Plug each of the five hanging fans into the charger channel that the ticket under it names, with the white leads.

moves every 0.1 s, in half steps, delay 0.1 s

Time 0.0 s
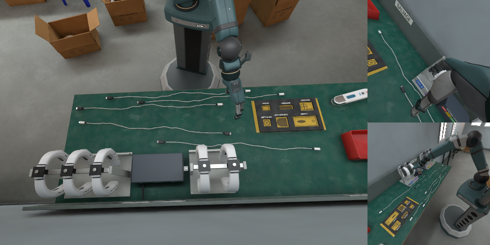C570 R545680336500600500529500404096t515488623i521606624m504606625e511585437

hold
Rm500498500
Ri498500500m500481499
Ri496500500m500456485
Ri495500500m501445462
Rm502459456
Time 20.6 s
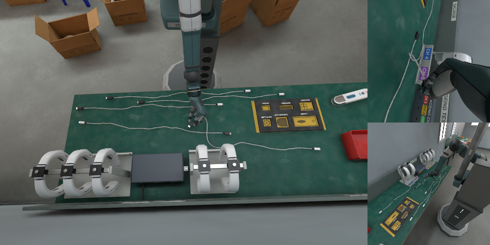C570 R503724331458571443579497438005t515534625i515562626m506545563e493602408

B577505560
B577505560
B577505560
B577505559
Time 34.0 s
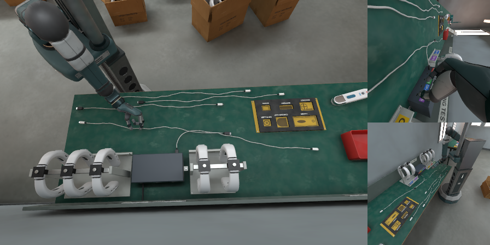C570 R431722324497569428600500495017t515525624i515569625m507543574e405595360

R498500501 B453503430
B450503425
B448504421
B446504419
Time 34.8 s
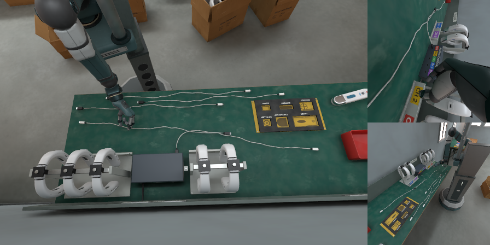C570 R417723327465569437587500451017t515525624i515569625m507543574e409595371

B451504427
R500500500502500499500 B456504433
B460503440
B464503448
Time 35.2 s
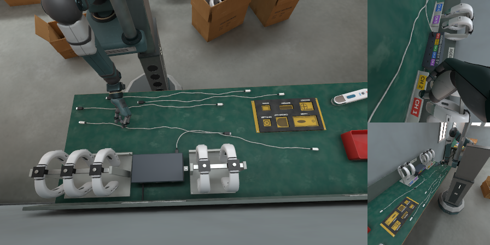C570 R410723330452570446575500434017t515525624i515569625m507543574e412595375

B470502457
B476502466
R500500500 B483501476
B490501485
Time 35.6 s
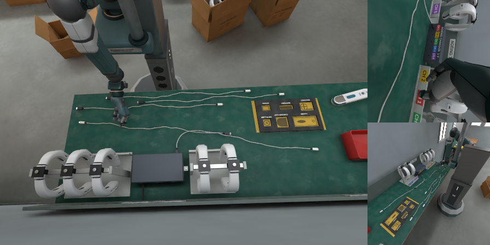C570 R409723332447570452567500426017t515525624i515569625m507543574e415595377

hold
hold
R492500502500502500500t500499500i500501500 B500500500
R463502516500510500500
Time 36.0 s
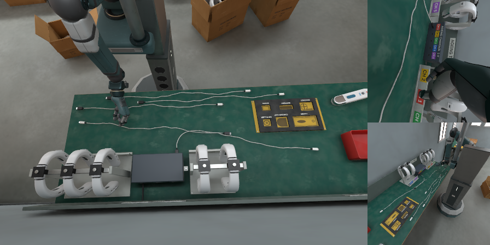C570 R408723333447570452567500425017t515524624i515569625m507543574e415595377

R430504530500518500500
R409506537500524500500
R402506537500526500500
R402504537501526502500
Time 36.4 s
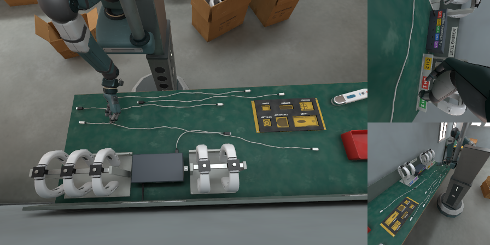C570 R391724340440570461554500416018t515524624i515570625m507543574e404596378

R402506537501526502500
R404506536500526500500
R405506538500526500500
R407504546501526502500
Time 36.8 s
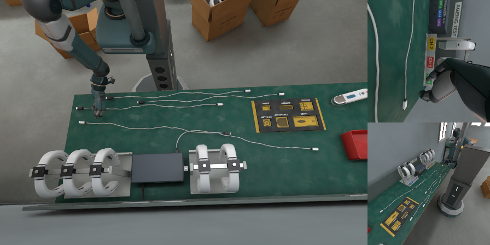C570 R372725348434570473538500407018t515524624i515570625m507543574e390597381

R411506551501526502500
R415508556501526502500
R422514553501524502500
R441528539500518500500
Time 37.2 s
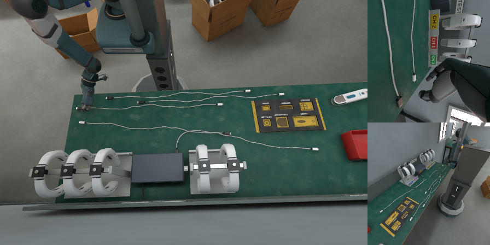C570 R354727359430570485521500402018t515524624i515570625m507543574e377599386

R461542523500512500500
R476548510
R487546504501502502500
R494528502
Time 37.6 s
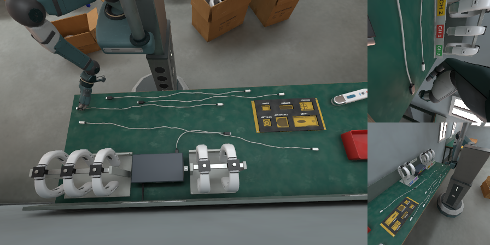C570 R348735362429570489515500401018t515524624i515570625m507543574e372607386

R498510501
hold
hold
R491508499500502500500
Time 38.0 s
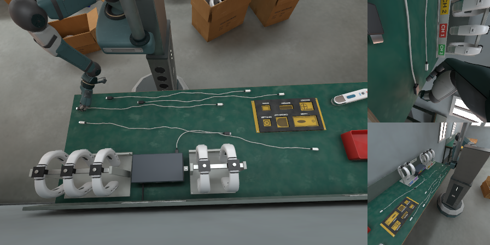C570 R348738362429569489515500401018t515524624i515570625m507543574e371611385

R483516499500504500500
R480520498500504500500
R480520498500504500500
R485520498
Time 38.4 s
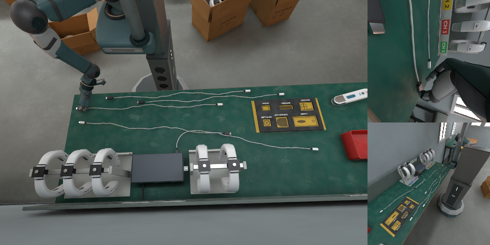C570 R344742362429569491512500401018t515524624i515570625m507543574e368614385

R489518499500502500500
R494514500
R498510501
R500506500
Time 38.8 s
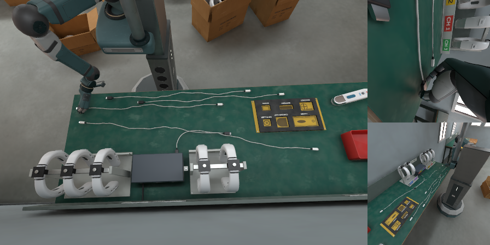C570 R342745362428569492512500401018t515524624i515570625m507543574e367618385

hold
hold
Rt501505500i500496500
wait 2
Rt501504500i501495500
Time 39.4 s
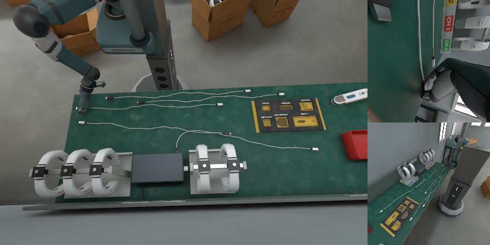C570 R342745361428569492512500401015t514526624i515569625m507543574e367618385

Rt501504500
Rt501504500i501495500
R501504502t501504500i501494500
Rt501504500i501493500
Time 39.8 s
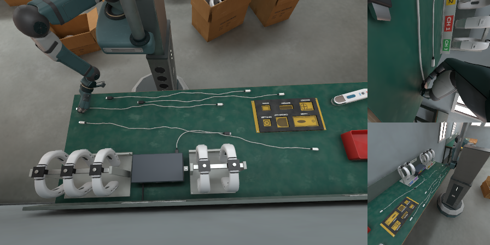C570 R342745361428569492512500401010t515530624i515567626m507543574e367618385

Rt501505500i501492499
Rt500505500i501491499
Rt500505500i501491499
Rt501504499i501492498
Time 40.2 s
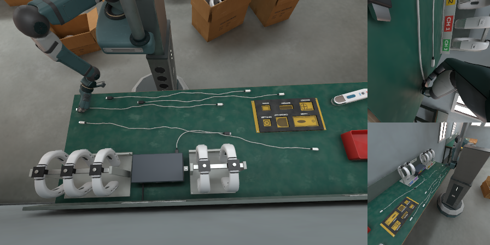C570 R343745361428569491512500401005t515533625i515564627m507543574e367618385

Rt502511496i503485495m500500498
Rt502518493i504478492m500500497
Rt502519492i504477491m500500497
Rt502519493i504477491m500500497
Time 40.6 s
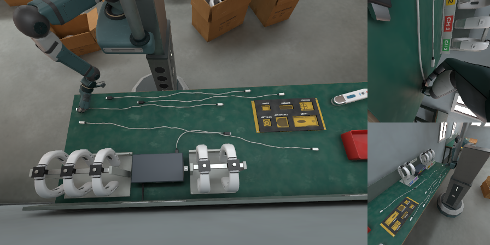C570 R343745361428569491512500401003t515535624i515563626m507543572e367618385

Rm500500497
Rm500500497
Rm500500497
R501494504
R501476504m500500497
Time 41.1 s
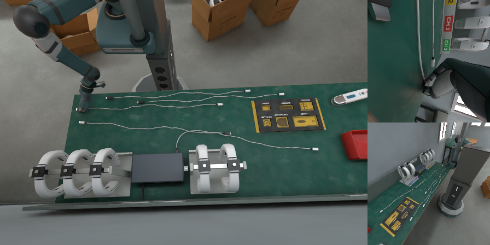C570 R343745361428569491512500401003t515535624i515562626m507544568e367618385

R502458499t502516494i503480493m500500497
R508450498500498500500t501510497i502486496m500500497
R526452488500494500500t501509498i502488497m500501498
R550464474499486498500
